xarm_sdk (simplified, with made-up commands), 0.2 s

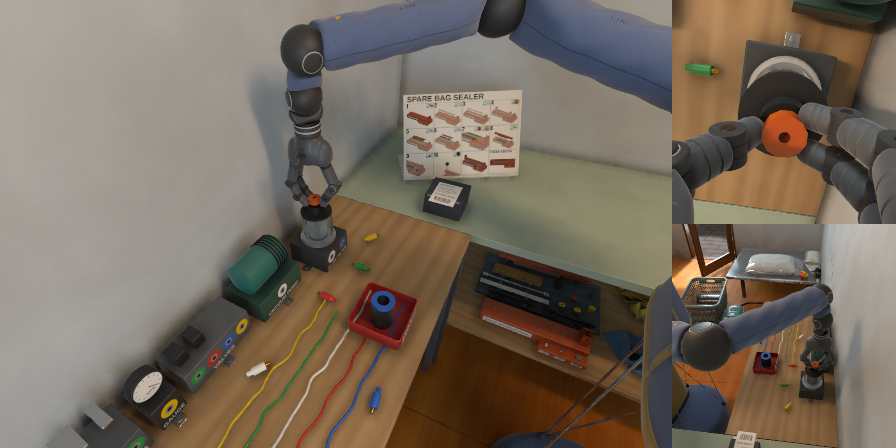R 885 -26 200, 0 0 -100, 98 21 0, 24, tips 0 -26 177, 15 20 178, -15 21 178. Camera 399 528 725, 46 -61 -64, -82 -58 -5
arm.set_servo_cartesian([884.5, -26.0, 200.2, -180.0, -0.2, 102.0])
arm.set_gripper_position(134)
arm.move_thumb(0.0, -25.9, 176.9)
arm.move_index(15.2, 20.4, 178.1)
arm.move_middle(-15.2, 20.7, 178.0)

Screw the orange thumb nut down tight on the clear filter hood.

arm.set_servo_cartesian([885.4, -25.9, 200.6, -179.9, -0.2, 101.5])
arm.set_gripper_position(161)
arm.move_thumb(0.0, -27.9, 175.9)
arm.move_index(15.2, 24.4, 178.1)
arm.move_middle(-15.2, 24.7, 178.0)
